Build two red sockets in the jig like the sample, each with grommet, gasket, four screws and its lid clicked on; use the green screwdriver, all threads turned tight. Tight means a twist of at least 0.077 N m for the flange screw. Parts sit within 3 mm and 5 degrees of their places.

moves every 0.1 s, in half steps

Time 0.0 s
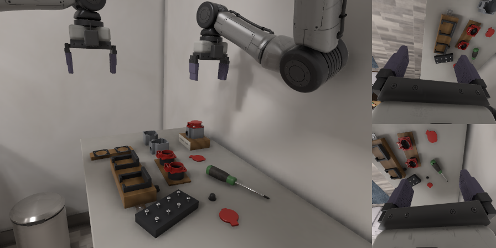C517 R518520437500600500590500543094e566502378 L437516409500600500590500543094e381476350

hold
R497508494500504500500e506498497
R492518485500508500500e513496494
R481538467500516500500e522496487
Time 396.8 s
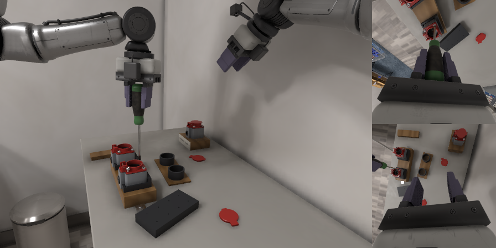C517 R528508412452574547570499572050e568479311 L471533390497600493594501467029e392497384

L498506502502626498500e503494611
L498506502502626498500
L500506502500626498500
L500506502500626498500
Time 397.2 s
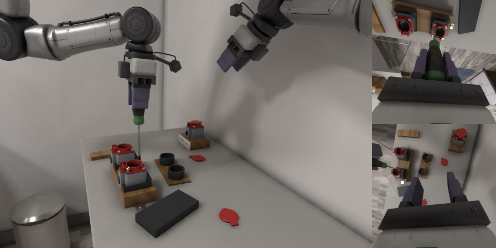C517 R528508412452574547570499572050e568479311 L470533391493600497533500405029e394495405

L500506502500626498500
L500506502500626498500e529470597
L502506502500626498500
L502506502500626498500
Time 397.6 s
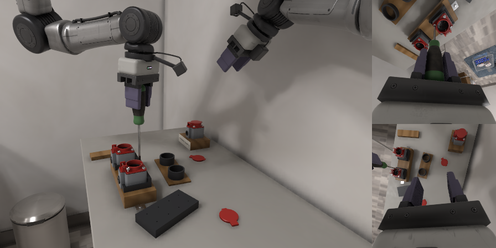C517 R528508413452574547570499572050e568479311 L471533391494600503446499416029e400489425

L504506501500626498500
L504506501500626498500
L504506499500626498500
L504506499500626498500
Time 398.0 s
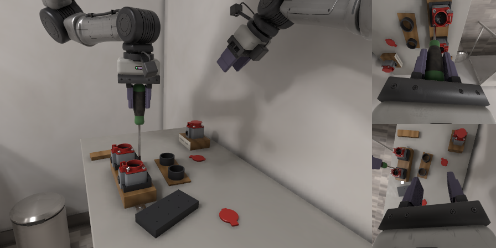C517 R528508412452574547570499572050e568479311 L471533392499600506401499489029e409481440

L504506497500626498500
L504506497500626498500
L502506498500626498500
L502506498500626498500
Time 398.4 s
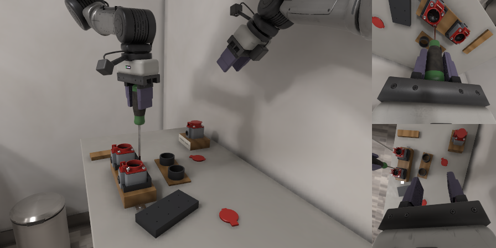C517 R528508412452574547570499572050e568479311 L472533391504600504430500571029e422469453

L502506498500624498500
L501504496502616498500
L500498498502572498500
L500492500502516498500e503494504
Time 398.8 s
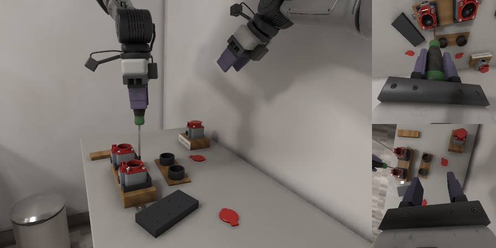C517 R528508412453574547570499572050e568479311 L472533391506600500497500600029e437457459

L500488502500452500500e454532489
L500490502500404500500
L498496500500380500500
L498500500500376500500
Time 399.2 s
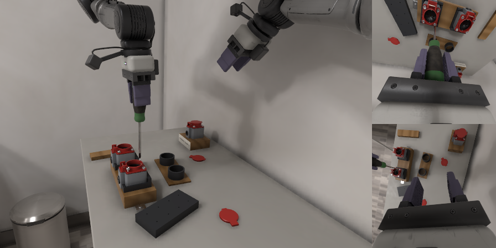C517 R528508412452574547570499572050e568479311 L472531391505600503444500583029e424466455

L498500502500376500500
L496500503502378500500
L496500501502378500500
L498500500500376500500
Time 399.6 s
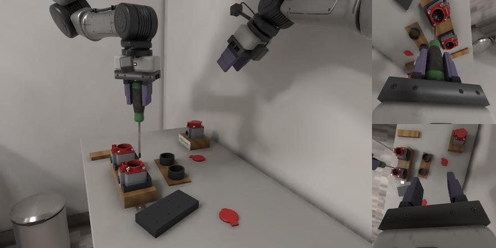C517 R528508412452574547570500572050e568479311 L471531391500600507400500508029e410479443

L498500500500376500500
L496502499500378500500
L497502496502378500500
L500500498502376500500
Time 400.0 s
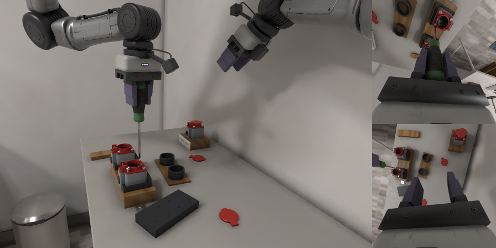C517 R528508412452574547570500572050e568479311 L471531391495600504432500427029e400488427

L500500498500376500500
L499500496500376500500
L499500496500378500500
L501500496502378500500e480520410
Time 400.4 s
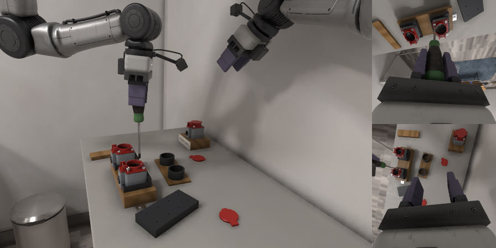C517 R528508412452574547570500572050e568479311 L470531391493600498515499401029e394494407

L502500498502376500500
L502500498500376500500
L504500497500378498500
L504500497502378500500
